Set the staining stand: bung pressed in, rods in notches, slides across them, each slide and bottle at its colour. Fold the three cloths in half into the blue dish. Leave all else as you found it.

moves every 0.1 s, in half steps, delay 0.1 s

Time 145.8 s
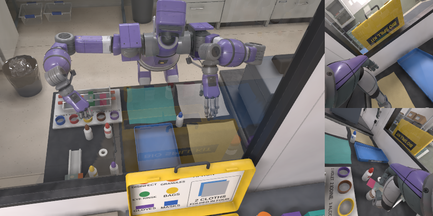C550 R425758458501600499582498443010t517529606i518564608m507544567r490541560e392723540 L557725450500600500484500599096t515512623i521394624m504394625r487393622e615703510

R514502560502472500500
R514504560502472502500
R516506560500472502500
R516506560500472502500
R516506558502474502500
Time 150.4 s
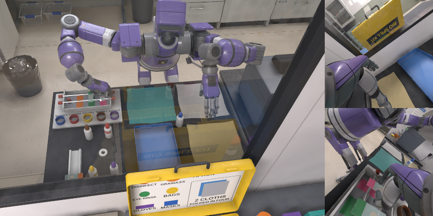C550 R436779506500600499599500517010t518529606i518563607m507544567r490542559e395716567 L557725450500600500484500599096t515512623i521394624m504394625r487393622e615703510

hold
Ri500499500
Rt500499500i500499500
Ri500501500
Rt500498500i500502500
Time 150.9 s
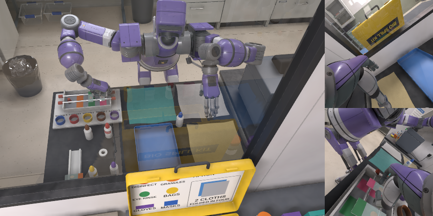C550 R436779506501600499599499517010t517528606i518563608m507544567r490542559e395716567 L557725450500600500484500599096t515512623i521394624m504394625r487393622e615703510

Rt500497500i500503500
Rt500497500i500504500
hold
R500500500i499503500
hold
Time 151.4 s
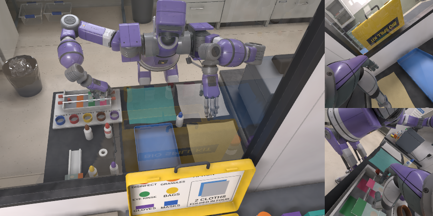C550 R436779506501600499599499517016t518525606i518568607m507544567r490542559e395716567 L557725450500600500484500599096t515512623i521394624m504394625r487393622e615703510

hold
Ri500501500
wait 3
R500496500i500499500
R500492500
R500488500m500500502r500499502
R500486500i500501500m500500505r500498504
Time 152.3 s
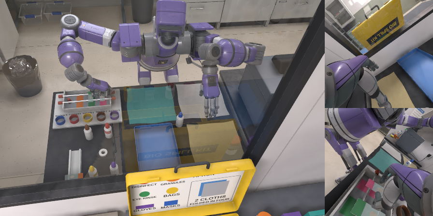C550 R436778506501600499599499517016t518525606i517568607m507544567r490542559e395716567 L557725450500600500484500599096t515512623i521394624m504394625r487393622e615703510

R500488500i500501500m500500505r500499505
R500490500m500500504r500499504
Rm500500503r500500503
hold
Rr500500501
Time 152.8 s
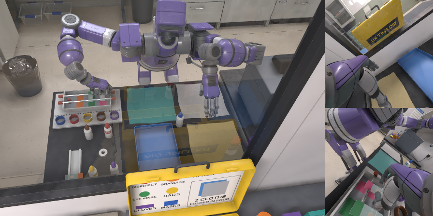C550 R436776506501600499599499517017t518525606i517569607m507543574r490541565e395715567 L557725450500600500484500599096t515512623i521394624m504394625r487393622e615703510

hold
R500498500t499498500i499502500
R500492500
R500484500
R500474498
R500464498502500500500
R500456496
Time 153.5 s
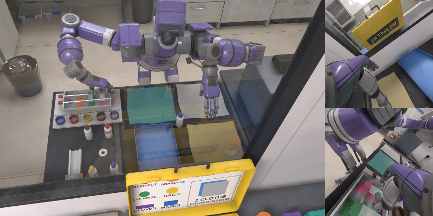C550 R436773505501600499599499517020t517523606i517571607m507543574r490540566e395715568 L557725450500600500484500599096t515512623i521394624m504394625r487393622e615703510

R500450494
R498452484500506500500
R494458472500512498500
R490472458500520498500
R488486448500528498500
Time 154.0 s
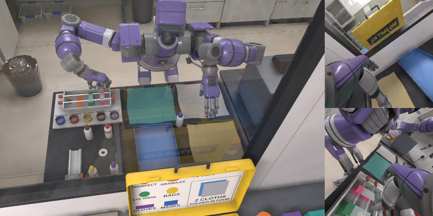C550 R435761502501600500599499513020t517523606i517571607m507543574r490540566e395715566 L557725450500600500484500599096t515512623i521394624m504394625r487393622e615703510

R486494440500532500500e492510472
R486498438500532500500
R486498438500532498500
R486498438500532498500
R486496438498532500500
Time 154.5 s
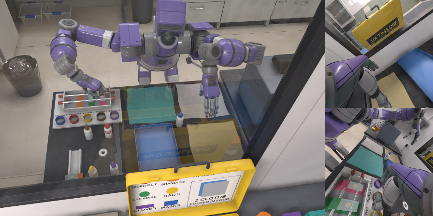C550 R432759487502600500599498486020t517523606i517571607m507543574r490540566e393717558 L557725450500600500484500599096t515512623i521394624m504394625r487393622e615703510

R484498438498532500500
R484498438498532500500
R486498440498530500500
R488498438498530500500
R486498436500532498500
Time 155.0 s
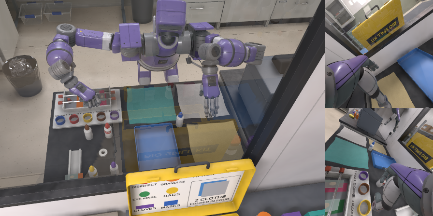C550 R428758471503600499591497459020t517523606i517571607m507543574r490540566e392718550 L557725450500600500484500599096t515512623i521394624m504394625r487393622e615703510

R486498434500532498500
R488498432498530500500
R490500430498528502500
R490502426500528502500
R490502422500526500500
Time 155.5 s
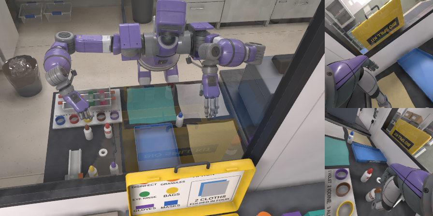C550 R425758454503600498577497436020t517523606i517571607m507543574r490540566e392723539 L557725450500600500484500599096t515512623i521394624m504394625r487393622e615703510

R490502424500526500500
R492500424498526502500
R492500422498526502500
R490502422500526502500
R490502422500528502500
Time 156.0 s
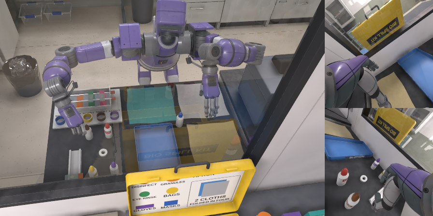C550 R423758434503600498560497420020t517523606i517571607m507543574r490540566e396731522 L557725450500600500484500599096t515512623i521394624m504394625r487393622e615703510

R492500424498526502500e530510438
R492500424498526502500e534506438
R490500422498526502500e538502438
R492502424500526502500e542498438
R492508428500526502500
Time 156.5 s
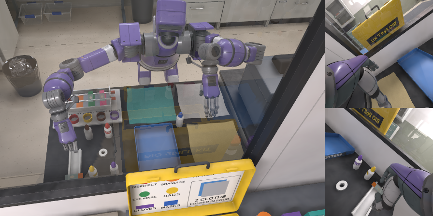C550 R421759413502600498539498408020t517523606i517571607m507543574r490540566e405735505 L557725450500600500484500599096t515512623i521394624m504394625r487393622e615703510

R492514434498526502500
R492526444498522502500
R494538456498516502500
R498554470
R500566480500504502500
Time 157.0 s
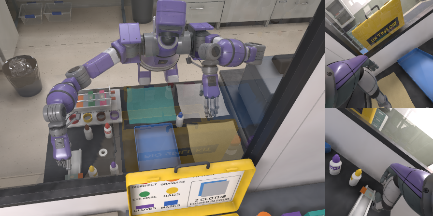C550 R419764398502600498520498402020t517523606i517571607m507543574r490540566e416735493 L557725450500600500484500599096t515512623i521394624m504394625r487393622e615703510

R498564488500504502500
R500560492
R500550496
R502540496498502500500
R500532498
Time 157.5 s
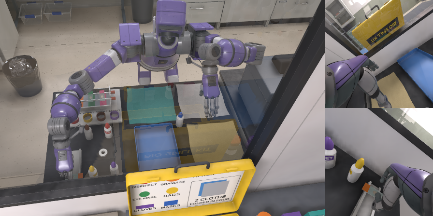C550 R419779395501600498517498401020t517523606i517571607m507543574r490540566e418741492 L557725450500600500484500599096t515512623i521394624m504394625r487393622e615703510

R500524498
hold
R502504500
hold
hold
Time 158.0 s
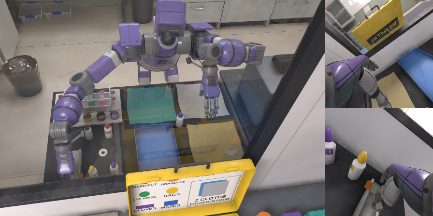C550 R419784394501600498516497401020t517523606i517571607m507543574r490540566e418744492 L557725450500600500484500599096t515512623i521394624m504394625r487393622e615703510

hold
R500502500
R500504500
R500506500
R500508498
R500510498
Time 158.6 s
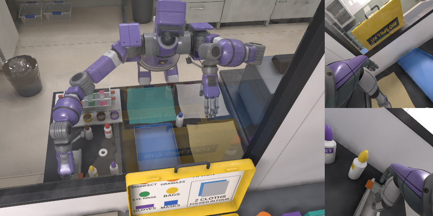C550 R419785394501600498516498401020t517523606i517571607m507543574r490540566e418744492 L557725450500600500484500599096t515512623i521394624m504394625r487393622e615703510

R500510500502500502500
R500510500
R500508500
R500508500
hold
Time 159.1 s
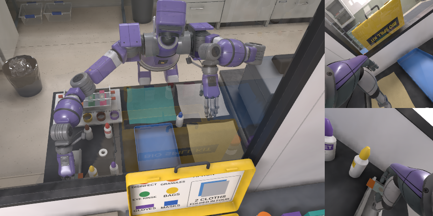C550 R419788394500600499516499401020t517523606i517571607m507543574r490540566e419745492 L557725450500600500484500599096t515512623i521394624m504394625r487393622e615703510

R500502500
R500502500
hold
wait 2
Rt501505500i501495500
hold
